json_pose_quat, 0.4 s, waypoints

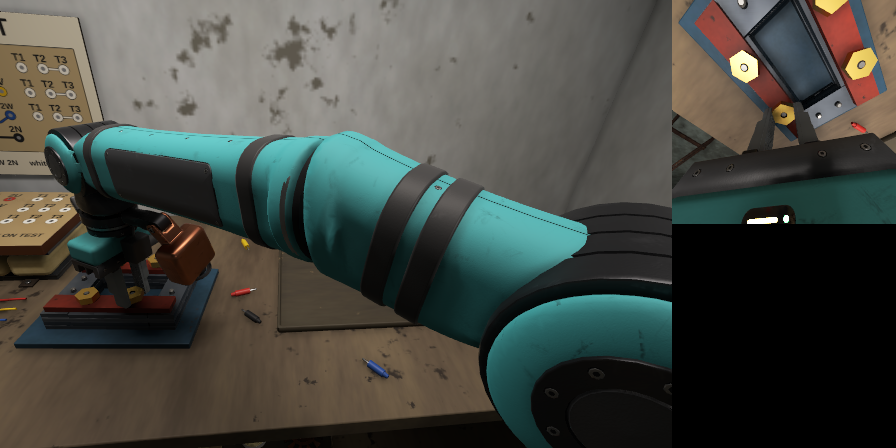R 452 750 77, 1 0 -100, 97 -23 0, 27. Camera 53 405 465, 87 6 -48, 11 -99 7
{"arm": {"position": [0.452, 0.750, 0.077], "rotation": [0.001, 0.784, 0.620, 0.002], "gripper": 0.027}}

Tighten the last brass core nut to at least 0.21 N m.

{"arm": {"position": [0.451, 0.752, 0.077], "rotation": [0.001, 0.794, 0.608, 0.002], "gripper": 0.000}}
